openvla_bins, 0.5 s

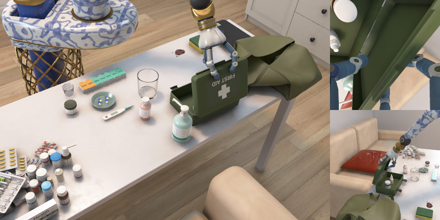R 187 -129 1189, 30 93 20, 48 4 -88, 61, tips 0 -39 146, 33 19 146, -33 19 146. Camera 926, 6 -71 -70

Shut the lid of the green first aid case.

96 113 178 109 136 117 112 128 128 128 128 128 128 128 128 128
